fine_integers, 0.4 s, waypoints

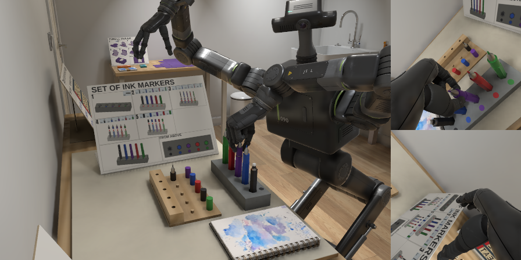R 449 -338 372, 0 0 -100, 100 0 0, 96, tips 15 -12 123, 21 106 124, 4 106 125, -13 107 122, -28 104 102. L 399 37 139, 0 1 -100, -87 49 0, 4, tips 16 -33 124, 16 -59 125, 7 -45 63, -10 -42 56, -22 -42 51. Base. Camera 1026 709 536, -54 -77 -35, -81 58 -2
44909,-33848,37249,22207,22218,36,9600,1496,-1204,12306,2110,10565,12424,395,10633,12532,-1254,10668,12163,-2814,10436,10223,39923,3748,13922,-15904,27013,120,429,1601,-3286,12404,1568,-5896,12526,671,-4536,6288,-1009,-4232,5593,-2182,-4185,5119,0,0,0

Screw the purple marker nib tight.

44908,-33885,37254,22205,22210,21,9600,1492,-1200,12307,2112,10562,12425,393,10631,12533,-1256,10666,12164,-2815,10434,10224,40051,3731,13933,-5733,30878,-14,0,1610,-4977,11809,1879,-4358,11961,664,-4480,6341,-1007,-4337,5557,-2154,-4219,5078,-15,1,0
